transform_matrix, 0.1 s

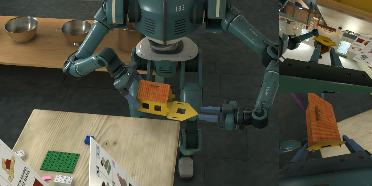R 438 -72 929, 13 64 -76, 98 -20 0, 105. L 489 165 898, -22 -97 -14, 97 -21 -9, 30. Camera 1718 74 1967, -78 -9 -62, -10 99 -3
right matrix: 0.158 0.979 0.130 0.438 0.743 -0.205 0.637 -0.072 0.650 -0.004 -0.760 0.929; gripper: 0.105
left matrix: -0.059 0.974 -0.218 0.489 0.156 -0.206 -0.966 0.165 -0.986 -0.091 -0.140 0.898; gripper: 0.030

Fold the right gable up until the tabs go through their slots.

right matrix: 0.158 0.979 0.131 0.438 0.743 -0.206 0.637 -0.072 0.650 -0.003 -0.760 0.929; gripper: 0.100
left matrix: 0.012 0.978 -0.207 0.488 0.143 -0.206 -0.968 0.163 -0.990 -0.018 -0.142 0.866
